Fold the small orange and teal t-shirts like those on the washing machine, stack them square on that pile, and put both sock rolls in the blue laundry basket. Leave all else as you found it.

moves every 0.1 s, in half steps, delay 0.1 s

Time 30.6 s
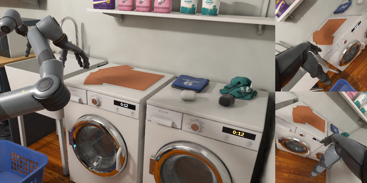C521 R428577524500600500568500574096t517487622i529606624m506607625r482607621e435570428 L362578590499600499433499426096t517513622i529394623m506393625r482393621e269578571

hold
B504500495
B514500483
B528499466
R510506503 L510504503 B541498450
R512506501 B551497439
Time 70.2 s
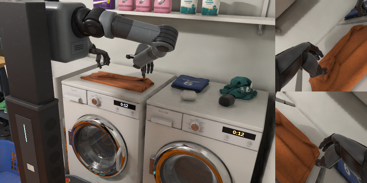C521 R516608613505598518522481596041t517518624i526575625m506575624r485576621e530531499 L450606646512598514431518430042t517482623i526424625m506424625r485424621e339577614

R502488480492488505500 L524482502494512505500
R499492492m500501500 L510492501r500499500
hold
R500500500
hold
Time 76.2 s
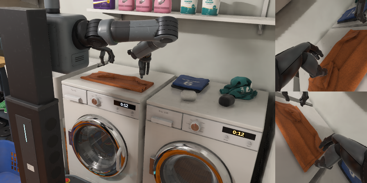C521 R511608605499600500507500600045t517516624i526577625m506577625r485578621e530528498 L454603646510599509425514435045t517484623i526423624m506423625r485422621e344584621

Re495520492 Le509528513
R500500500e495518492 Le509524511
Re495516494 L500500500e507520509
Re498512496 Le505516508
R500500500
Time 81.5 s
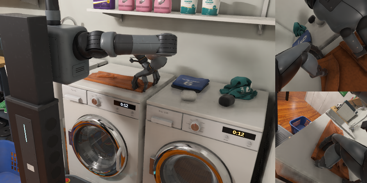C521 R509629600497600502412496548045t517516624i526577625m506577624r485578621e532545511 L524630629499600506411497545045t517484623i526423624m506423625r485422621e423563610

hold
Rt501499500
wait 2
Rt500502500i500499500m500499500r500496500 Lt501499500r500503500
Rt500510499i500495500m500497500r501494500 Lt501492500i500504500m500502500r501506500
Rt501517497i499491499m500495499 Lt501485498i499508499m500504499
Rt501519496i499489498m500494499r500496500 Lt502481497i499510499m500505499
Rt501515497i499490498m500494499r500496500 L502506500t502480495i499511498m500507498r500503500
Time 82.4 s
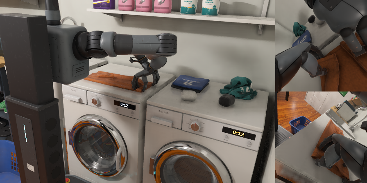C521 R508629600497600502412496548034t517524623i526574624m506575624r485572621e532545511 L524630629499600506411496545037t517479623i526426624m506425624r485427621e423563610

Rt500506499r500496500 Lt501488497m500506499r500504500
Rt499498501i500498500m500497500r500495500 Lt500498500i500502500m500504500r500505500
Rt499496502i500500501m500498501r500496500 Lt500503502m500502501r500505500
Rt499495502i500501501m500499501r500498500 Lt500505502i500498501r500502500
Rt499491502i500504501m500501501r500503500 Lt499508503i500498501m500500501r500499500
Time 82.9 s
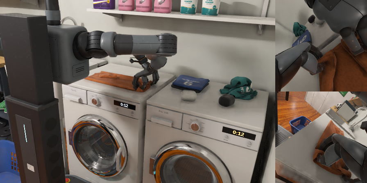C521 R509629600497600502412496548016t518534621i525565623m506568623r486566621e532545511 L524631629499600506411497545014t518464620i525435623m506432623r486433621e423563609

Ri500504501m500501501 Lt499510503i500497501r500497500
Rt500497501i500502501m500500501r500501500 Lt499507503i500498501m500500501r500499500
Rt500502501i500501501m500501501r500496500 Lt500502501i500500501m500501500r500505500
Rt501510498i500497499m500498499 Lt501494499i500504499m500502499
Rt502517495i499493498m500496498r500496500 Lt501492498i500506499m500504499r500505500
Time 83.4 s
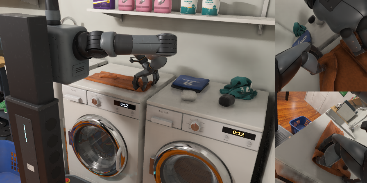C521 R509629600497600502412496548024t517527623i525567624m506568624r486567621e532545511 L525630629499600506411497545021t517469623i525432625m506432625r486433621e423563609

Rt502517495i499492498m500495499
Rt502518493i499490497m500494499 Lt501491497i500505498m500503499
Rt501515494i499490497m500495499r500499500 Lt501489497i499507498m500504499r500502500
Rt502517492i499487496m500493498r500498500 Lt502483493i499510496m500506498
Rt503518492i499485495m500493498r500498500 Lt502482492i499511496m500506498
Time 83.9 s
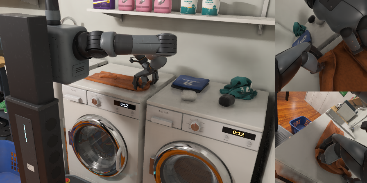C521 R508629600497600502412497548002t518544619i525562623m506563623r486563621e532545511 L524631629499600506411497545006t518460621i525439623m506436623r486438621e423563609

Rt503519491i499484495m500492498r500498500 Lt503477489i499514495m500508498r500501500
Rt503519490i499483494m500492498r500497500 Lt503477488i499515494m500508497r500501500
Rt504520489i499482493m500491497 Lt504476488i499516494m500509497r500502500
Rt504520489i498482493m500491497r500497500 Li499517494m500510496
Lr500502500
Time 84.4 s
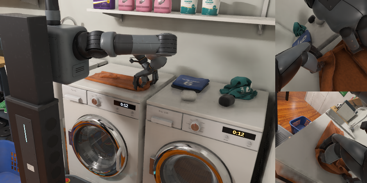C521 R508629600497600502412496548000t517547619i525561624m506562623r486559621e532545511 L524631629499600506411497545002t517457620i525440623m506437624r486441621e423563609

Rt504521489i498481493m500491497 Lt504475487
Li499518493m500511496r500502500
Rr500499500
Ri498481492m500490496
Rt505522489 Lt504474486
Rr500499500
Ri498480492
Rt505522488m500489496
Rr500499500 L500502502
R496496502500500496500 L497490506498502498500e490492517
R492482505499500492500t505523488r500499500 L493476509495504494500e474492539
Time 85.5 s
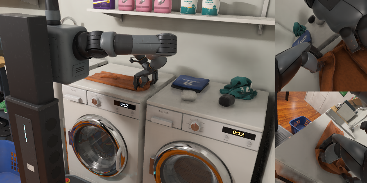C521 R508629600497600502412497548000t516547619i525561624m506561624r487556621e532545511 L524630629500600505411497545002t517458621i525440624m506438624r487444621e423563611

R483466512499500488500i498479491 L483458514495504490500t504473486m500511496e454492563
R473452515500500484500m500489495r500499500 L473446517495504488500i498518492
R465446515502500484500t505523487m500488495 L465440517497504488500r500501500
R463444517503498486500 L463442517501502486500i498519492
R464444519503498488500 L461444518503500488500m500512495
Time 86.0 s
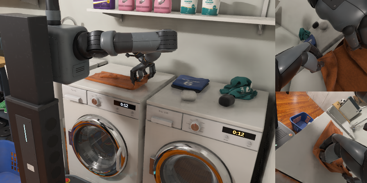C521 R504619603508600502413506548000t516547620i525561624m506561625r487555621e532540510 L520619632508600502412506548002t518457621i525440624m506438624r487444621e411561625

R460446520505498487500 L460448520503498488500
R456450522505498487500 L456450522503498488500e431484541
R454452522503500488500 L452452525503500488500e433484534
R454456522503500488500 L454456524503500488500
R454460524503498488500 L454462524501500488500
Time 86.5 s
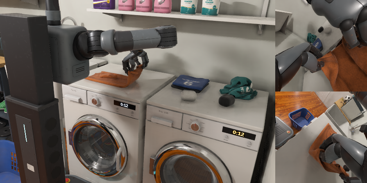C521 R492604610521598506414516548000t516547620i525561624m506561625r487555621e531536516 L508603639522597506413516547002t518457621i525440624m506438624r487445621e387557638

R452464525501498488500 L452466525499500488500t504473486
R450466527499498488500 L450468527499498488500
R446468529499498488500e490488563 L446470529499498488500
R445470529501498486500 L445470529499500488500i498520492r500501500
R443472530501498486500 L443472530499500488500e434500504
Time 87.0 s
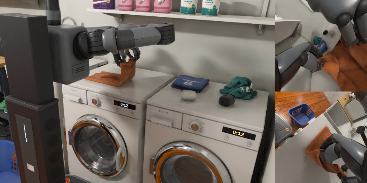C521 R478594617532594506415526546000t516547620i525561624m506561625r487555621e530534531 L494594646533594507415526546002t518457621i525440624m506438625r487445621e370558642

R443476530501500488500 L443476532499498488500e436496502
R450482527499500490500 L450482527499498490500t504473485
R460486520499498492500 L460488520499500494500i498521491
R477492512 L477492512
hold
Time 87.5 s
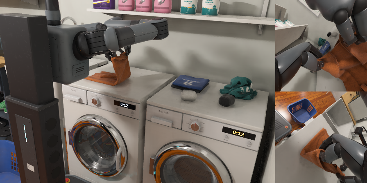C521 R466589624541591506418534545000t516547620i525561624m506561625r487555621e525532544 L482589653541591507418534545002t517457621i525440624m506438625r487445621e357558642

L502500498500500500500
hold
hold
hold
R498500500
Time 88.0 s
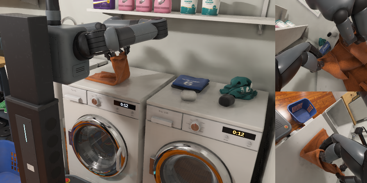C521 R466589624541591507418534545000t516547620i525561624m506561625r487555621e525532545 L481589653541591507418534545002t517457621i525440624m506438625r487445621e357558642

hold
hold
L500500500
hold
hold
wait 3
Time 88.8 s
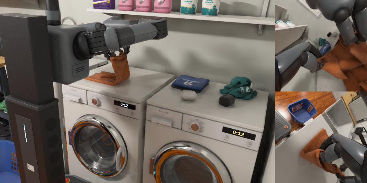C521 R465589624541591507418534545000t516547620i525561624m506561625r487555621e525532545 L481589653541591507418534545002t517457621i525440624m506438625r487445621e357558642

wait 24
R485504509498500498500 L487504509498500498500
R470510519496502496500 L470510521496500496500
R453516531493502495500 L453516533494502497500
R443518535493502495500 L444520541492502497500m500513495
R441520538493502495500 L444522541491502495500
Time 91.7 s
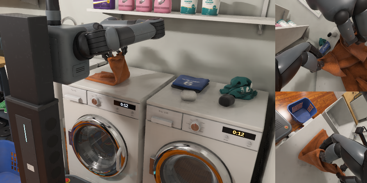C521 R460591628543590503419537545000t516547620i525561624m506561625r487555621e521533554 L476591657543590504419537545001t517457621i525440624m506438625r487445621e352560641

R445524535493502495500e452504563 L445522537491502495500
R449524531494502497500e449502557 L449524533491502495500t504472485
R452524529493502495500 L453526531493502495500
R454526528493502495500 L457526530494502497500e483512492
R458526526494502497500 L458526528492504497500
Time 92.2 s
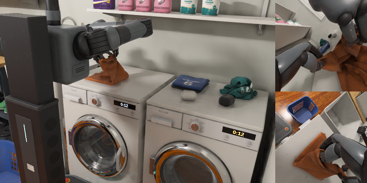C521 R444598638548588495422545543000t516547620i525561624m506561624r487555621e504535573 L460598668548588496422545543001t517457621i525440625m506438625r487445621e343567637

R462528524492502499500 L462528526492504499500r500501500
R464530523492502501500 L466530523492504501500
R466530521494504501500 L468532523492504501500
R468532519494504501500 L468532521492504501500
R470532519494504501500 L470532521492504501500
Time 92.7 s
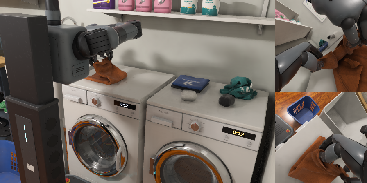C521 R434605644549587488424549542000t516547620i525561624m506561624r487555621e494539580 L451605674549586488424549542001t517457621i525440625m506438625r487446621e343571636

R470534519494504501500 L470536521492504501500
R472536519494504501500 L474538519492504501500
R476536518492504501500 L475538516492504503500
R477538516492504501500 L477538514492504503500e520504504
R479538512494504501500 L479536514492504501500
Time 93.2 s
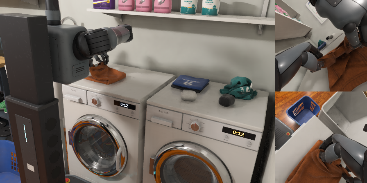C521 R427614649548585479425552541000t516547620i525561624m506561624r487555621e482546586 L443615678548585479425552541001t517456621i525440625m506438625r487446621e347574636

R485532509496502500500 L485530511494504501500
R491524507496502500500 L491524507
R496512502 L496512502
hold
hold
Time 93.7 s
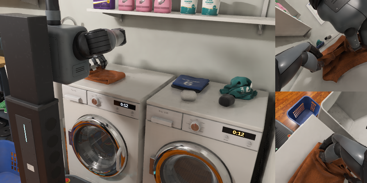C521 R423622651547584474426554541000t516547620i525561624m506561624r487555621e475551588 L439622681547585474426553541001t517456621i525440625m506438625r487446621e352576636

L500500500498500500500
hold
L502500500500500500500
hold
hold
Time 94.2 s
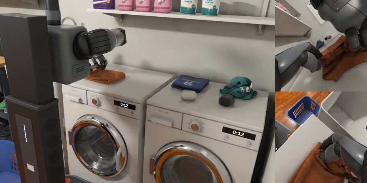C521 R423622651547584474426553541000t516547620i525561624m506561624r487555621e475551588 L439622681547585474426553541001t517456621i525440625m506438625r487446621e352576636

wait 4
Rt505522488i498480492 Lt504474487i498520492
Rt504518491i499482493m500491496 Lt503479490i499517493m500511495
Rt504516492i499483494 Lt503481492i499516494m500510496
Rt503511495i499486495m500493497 Lt502487494i499513495m500509496r500499500
R498500500t501498501i500494498m500497499r500504500 L498498500t500499499i500506498m500505498r500495500
Rt500487503i500501500m500501500r499507500 Lt499510502i500499500m500500499r499492500
Rt500485503 Lt499511502i500498500r499493500
Rt501486503i500502500m500502500 Lt500510502i500497500
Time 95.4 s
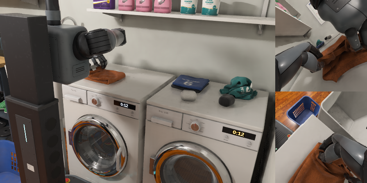C521 R423622651547584474426554541002t517542621i525560624m506561624r486558621e474551588 L439622681546585474426553541005t517461622i525440625m506439625r486442621e352576636

Rt500493501i500502500r500502500 L500500500t500507501m500499500r500498500
R498500500t500496500i500503500m500503500r500503500 L498500500i500497500m500497500r500497500
Rt500499500m500502500 Lt500501500i500498500m500498500
R496498502t500497500i500505500m500505500r500505500 L498498502t500503500i500495500m500495500r500495500
Rt500498500i500503500m500502500r500502500 L496498502t500501500i500498500m500498500r500498500
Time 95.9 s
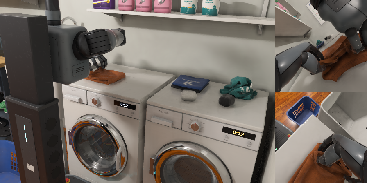C521 R423622651547584474426554541018t517529623i525564625m506564624r486564621e474551588 L439622681547585474426553541019t517471624i525436625m506436624r486436621e352576636

R496496502500500502500t500495500i501505500m500505500r500505500 L496496502500500502500t500505500i501495500m500494500r499494500
R494494503502500504500t500498500i500502500m500502500r500502500 L494494503502500504500t500501500i500499500m500499500r500499500
R488484505505500508500t500494500i501506500m500506500r499506500e506486499 L488484505505500508500t500506500i501494500m500494500r499494500
R483474510505500510500t500498500i500502500m500502500r500502500e502484500 L481474510505500510500t500501500i500499500m500499500r500499500
R483464508507502511500t500494500i501506500m500506500r499506500 L483464508505500512500t500507500i501494500m500494500r499494500
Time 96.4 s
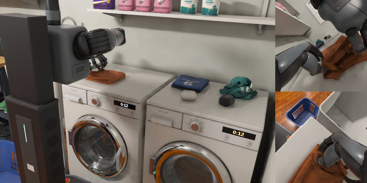C521 R421620652544586476424550542028t517525624i526569625m506569624r485570621e474550588 L437620682544586476424550541028t517475624i526431625m506431624r485431621e350574636

R488462505507506513500t500498500i500501500m500501500r500501500 L488460505507498513500t500501500i500499500m500499500r500499500
R508456495509514515500t500495500i500504500m500504500r500504500 L502456498507496515500t500506500i500495500m500495500r500495500
R525450484511520515500t500498500i500501500m500501500r500501500 L515450493508494517500t500501500i500499500m500499500r500499500
R540448474512524517500t500496500i500503500m500504500r500504500 L527448485510492517500t500504500i500496500m500496500r500496500
R547452467512526517500t500498500m500502500r500502500 L534452481510492517500t500501500i500499500m500499500r500499500e491462507
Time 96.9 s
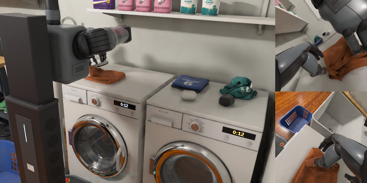C521 R420609652531593480423537552039t517519624i526575625m506575625r485575621e484546585 L435610683533593482417537542039t517481624i526426625m506425625r485425621e346567638

R549466465511528515500t500498500i500502500m500503500r500502500 L534466481507492515500t500503500i500497500m500497500r500497500
R551480465509528511500m500501500r500501500e576486449 L535476483507492513500
R553490465507530507500t500499500i500501500 L535486483505494512500
R553492463507532505500 L537490483503496510500
R557494463507532505500 L540494480503496508500
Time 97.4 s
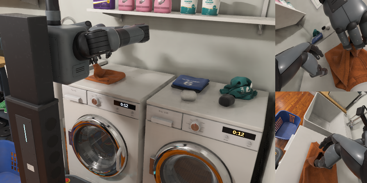C521 R433601643515598484437521574044t516517623i526577625m506577625r485577621e507542572 L444601679520598491410522538045t516484624i526423625m506422625r485422621e346560639

R561494460506530503500 L544494480503496508500
R564496456506530503500 L546494478505496508500
R566496456508530503500 L548494477505496508500e531488507
R572496453508532503500 L552496475503494508500e535488507
R572498451506532503500 L552498475503494508500e537486507
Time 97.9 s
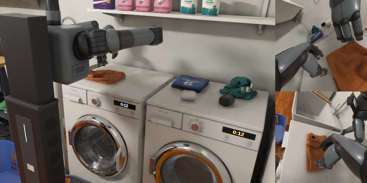C521 R449600632506599489461513591044t516516623i526577625m506577625r485577621e522542553 L456600673512599495407513535045t516484624i526423625m506422625r485422621e353558641

R564500456504526504500 L546500478503496506500
R549500467504518504500 L535498483502498504500
R526500481502510502500 L517498490
L506500497
hold
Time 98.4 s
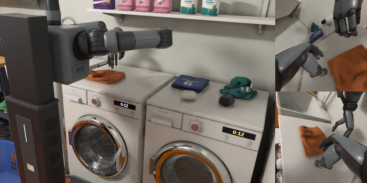C521 R464599622501600494480506598045t516516623i526577625m506577625r485577621e530541535 L467599668507600497406507533045t516484624i526423625m506422625r485422621e361555642

R498500502
hold
hold
R502500500500510500500 L502498498502500502500
R500500500500520500500 L506500497502502502500
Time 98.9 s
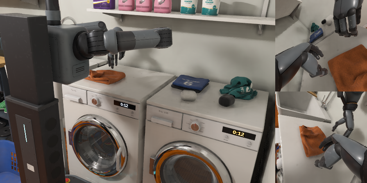C521 R464599622501600493481507598045t516516623i526577625m506577625r485577621e530542535 L467600668507600497406507532045t516484624i526423625m506422625r485422621e361555642

R500500500500528500500 L510500497500504502500
R500502500502532502500 L512502497500504504500
R500502500502536502500e495504515 L514502497502506504500
R500504500500538502500i500499500 L514502497502506504500i500501500m500501500r500501500
R500502500500536502500 L512504495500504504500
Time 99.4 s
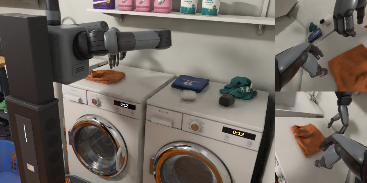C521 R464600623498600494510506599045t516516623i526577625m506577625r485577621e529543538 L469600668504600498407504536045t516484624i526423625m506422625r485422621e366555642

R500504500502536502500 L510504495500504504500
R500504500502536502500 L510504497502506502500t500499500
R498506500500536502500t500501500r500499500 L512506495502506502500
R498506502500536500500m500499500 L510508497500504504500
R498508502502538500500 L510508497500504504500
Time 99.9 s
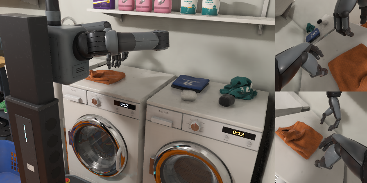C521 R464601623494600496540506591044t516516623i526576625m506577625r485577621e527546543 L472601667501600499409501540044t516483624i526423625m506423625r485423621e370555642

R498508502502538502500 L510506497502506504500
R500508500500536502500e487506527 L510506495502506504500i500501500m500501500r500501500
R500508500500536502500e485504530 L510508495502504504500
R498510502502536502500 L508510497502504502500
R496512502502536500500 L506512495500506502500
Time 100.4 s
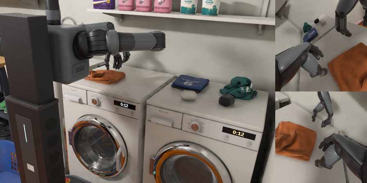C521 R464603623492600500570506572043t517517624i526576625m506577625r485577621e524549551 L475603666497600500410497544043t516483624i526424625m506424625r485424621e375555642

R498510502500536500500 L506512497500506504500t500499500
R498512502500536502500t500501500i500499500m500499500 L508514497502504504500
R498512502500536502500e481500528 L508512495502504504500
R498512500502536502500e483480528 L508512495502504504500
R498512502502536502500r500499500e479476530 L506514495500506504500t500498500
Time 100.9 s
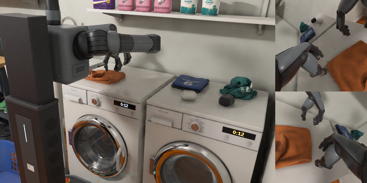C521 R463606624490599505591507541042t517518624i526576625m506576625r485577621e518551560 L477607665494600502413494549042t517482624i526424625m506424625r485424621e380556641

R498514502500536502500e479474530 L506516495500506504500t500499500m500501500
R498512504500536502500e479478528 L506512497502504502500
R498516502500536502500e478496526 L504518498502504502500
R498516502502536502500e480490524 L504516498502506504500
R498520502502528500500e482492520 L504520496
